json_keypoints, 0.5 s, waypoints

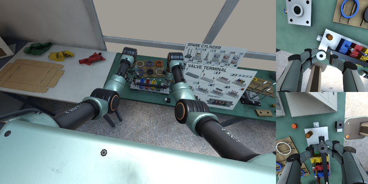R 613 -111 116, -1 -1 -100, -100 5 1, 15, tips 0 -17 145, 12 15 146, -12 15 146. L 611 142 114, -1 1 -100, 31 -95 -1, 15, tips 0 16 145, 12 -16 146, -12 -15 147. Base. Camera 123 11 788, 50 8 -86, 17 -99 0
{"right": {"points": [614.4, -110.7, 236.2, 630.1, -112.2, 115.9, 595.2, -110.3, 116.4], "thumb": [0.0, -17.0, 144.9], "index": [11.5, 15.4, 145.8], "middle": [-11.5, 14.7, 146.2]}, "left": {"points": [612.6, 141.8, 234.3, 616.6, 125.8, 114.1, 606.0, 159.0, 114.4], "thumb": [0.0, 16.5, 144.9], "index": [11.5, -15.8, 146.2], "middle": [-11.5, -15.1, 146.5]}, "base": [0.0, 0.0, 0.000]}

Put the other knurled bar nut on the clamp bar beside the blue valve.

{"right": {"points": [613.5, -111.8, 236.1, 622.1, -112.8, 116.0, 601.8, -111.6, 116.2], "thumb": [0.0, 6.9, 133.8], "index": [11.5, -2.6, 137.8], "middle": [-11.5, -7.2, 136.1]}, "left": {"points": [614.4, 112.7, 235.9, 622.8, 109.3, 115.8, 604.4, 117.1, 115.9], "thumb": [0.0, -7.5, 132.9], "index": [11.5, 4.7, 136.7], "middle": [-11.5, 5.5, 137.3]}, "base": [0.1, -0.3, 0.000]}
